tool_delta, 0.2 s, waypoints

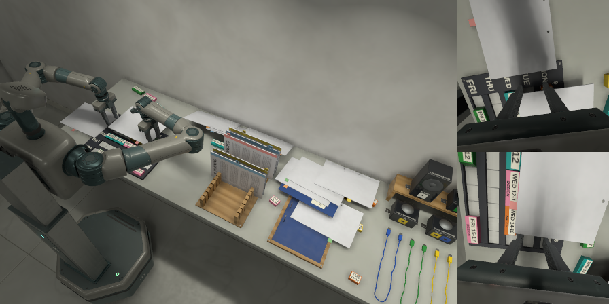R -391 1311 1154, 3 100 -2, 50 0 86, 54. L -669 1316 1313, 1 100 0, 50 -1 87, 54. Base. Camera 1387, 1 77 63, 100 -2 0

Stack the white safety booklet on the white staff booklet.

R568488495499502499499 L551485499500496500499 B500500500
